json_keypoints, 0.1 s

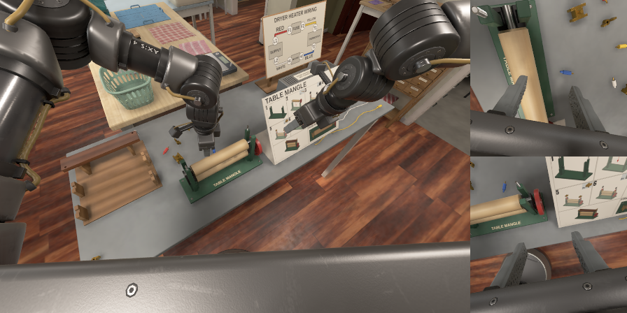R 484 -203 308, 37 21 -91, 50 -87 0, 64. L 513 82 188, 19 11 -97, 97 12 21, 60. Base. Camera 121 -4 692, 56 -3 -83, -5 -100 0
{"right": {"points": [439.8, -228.2, 416.9, 462.7, -166.6, 308.1, 504.8, -239.2, 308.2]}, "left": {"points": [489.4, 68.0, 304.4, 551.5, 86.4, 195.8, 474.1, 77.0, 179.2]}, "base": [0.0, 0.0, 0.000]}

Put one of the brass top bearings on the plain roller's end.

{"right": {"points": [440.1, -228.1, 416.6, 463.0, -166.7, 307.7, 505.0, -239.2, 307.9]}, "left": {"points": [516.4, 117.0, 295.6, 567.4, 123.3, 181.8, 499.8, 132.3, 172.8]}}
